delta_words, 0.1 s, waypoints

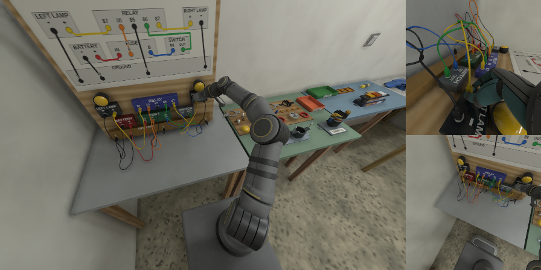R -35 449 670, -20 69 69, -96 0 -28, 0, tips 17 33 103, 13 53 105, 5 38 53. Base. Head -15 48. Camera 669, 0 74 67, 100 0 0

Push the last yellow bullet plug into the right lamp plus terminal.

R down 2 near 1 cw 1 open 1t500498500i500500500m500500501 B500500500 E504499
